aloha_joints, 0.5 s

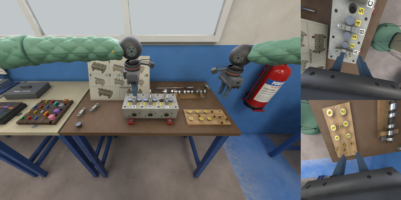R joints -40 120 34 119 106 -71 -47, 654 -392 152, 0 0 -100, 100 3 0, 32. L joints 103 40 -95 120 -80 88 -11, 638 75 188, 1 0 -100, -100 0 -1, 40. Torso joints 563. Base. Head 0 39. Camera 147 -2 532, 77 0 -64, 0 -100 0
[1.798, 0.697, -1.650, 2.090, -1.401, 1.536, -0.188, 0.36, -0.692, 2.101, 0.599, 2.073, 1.847, -1.241, -0.819, 0.29, 0.563, 0.000, 0.000, 0.000, 0.000, 0.682]

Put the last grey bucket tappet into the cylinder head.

[1.771, 0.952, -1.686, 2.217, -1.461, 1.538, -0.316, 0.36, -0.693, 2.099, 0.598, 2.071, 1.846, -1.241, -0.822, 0.29, 0.562, 0.000, 0.000, 0.001, 0.000, 0.682]
